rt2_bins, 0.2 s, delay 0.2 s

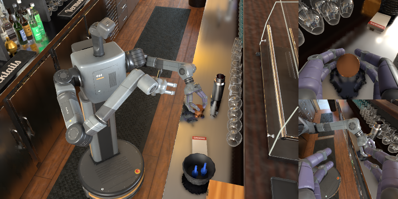R 380 305 285, -43 65 -63, 83 55 0, 96, tips 22 -57 176, 22 58 176, -22 58 176, -22 -57 176. L 456 545 39, 73 -3 -68, -4 -100 0, 26, tips 22 26 173, 22 -19 172, -22 -41 176, -22 41 176. Camera 1392 -380 1324, -63 36 -68, 52 86 -2

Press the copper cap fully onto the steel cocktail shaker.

0 128 128 128 128 128 128 93 128 128 128 128 128 128 128 128 128 128 128 128 128 128 159 129 129 136 172 128 128 128 128 128 128 128 130 128 128 125 128
